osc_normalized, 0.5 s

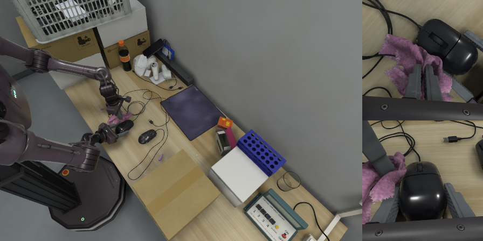R 402 3 15, 86 19 -47, 22 -97 0, 62. L 424 61 49, 3 -15 -99, -68 -73 9, 5. Base. Camera 341 -658 1080, 30 43 -85, 85 -53 3

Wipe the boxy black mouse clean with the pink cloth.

[-0.037, -0.011, 0.017, 0.001, 0.003, 0.003, -0.65, 0.037, 0.037, 0.244, 0.000, 0.000, 0.000, 0.92, 0.000, 0.000, -0.001]
